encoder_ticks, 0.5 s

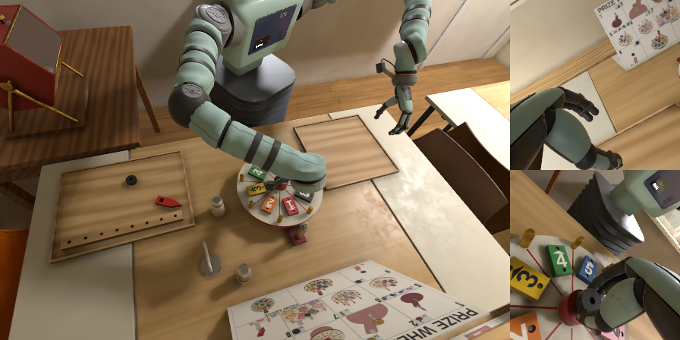R joints 83 68 -77 80 164 -113 -79, 491 -290 102, 0 0 -100, -79 62 0, 24, tips 12 22 104, 18 59 105, 3 58 105. L joints 114 55 -101 97 -107 39 -128, 596 43 192, -9 -28 -96, -94 33 -1, 57, tips 13 -4 104, 18 -74 105, 4 -74 105. Torso joints 164. Base. Camera 684 -635 706, -37 42 -83, 68 73 7
2989,2826,1171,2953,3910,762,1147,24,12,22,104,18,59,105,3,58,105,3346,2676,901,3155,834,2492,588,57,13,-4,104,18,-74,105,4,-74,105,164,0,0,2048

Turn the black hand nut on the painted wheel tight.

2894,2979,1225,3124,3766,1197,1364,9,15,37,100,17,49,103,4,52,104,3346,2676,901,3155,834,2492,588,58,13,-4,104,18,-74,105,4,-74,105,164,0,0,2048
